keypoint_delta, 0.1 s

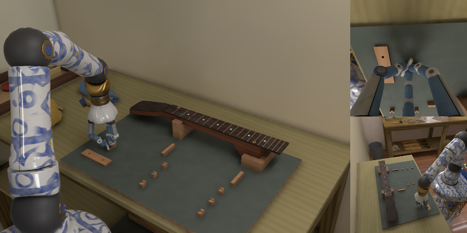R -252 738 1041, 0 100 0, 93 0 36, 3, tips 0 -13 146, 6 4 145, -8 4 145. Base. Camera 777, -2 53 85, 100 5 0

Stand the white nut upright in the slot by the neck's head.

R501496500505500503496500499t500511495i492490493m507493495 B500500500
